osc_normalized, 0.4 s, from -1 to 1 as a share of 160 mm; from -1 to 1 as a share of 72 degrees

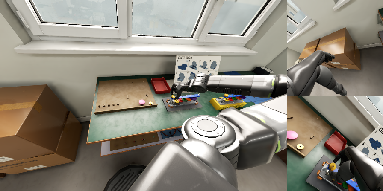R 251 -554 104, -1 -1 -100, 87 -49 0, 17, tips 15 25 124, 16 69 125, 6 44 70, -10 40 63, -22 40 56. L 450 242 248, 0 0 -100, -100 0 0, 96, tips 15 12 123, 21 -106 124, 4 -106 125, -13 -107 122, -28 -104 102. Base. Head -46 41. Camera 121 -61 559, 42 -54 -73, -71 -70 10

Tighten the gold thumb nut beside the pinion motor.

[0.003, 0.001, -0.001, 0.001, 0.002, 0.236, 0.64, 0.000, 0.000, 0.000, 0.000, 0.000, 0.000, 0.000, 0.000, 0.014, 0.000, -0.003, 0.007, -0.001, 0.000, 0.009, 0.003, 0.001, -0.002, 0.000, 0.000, 0.000, -1.00, 0.000, 0.000, 0.000, 0.000, 0.000, 0.000, 0.000, 0.000, 0.000, 0.000, 0.000, 0.000, 0.000, 0.000, 0.000, 0.000, 0.000, 0.000, 0.000, 0.000]
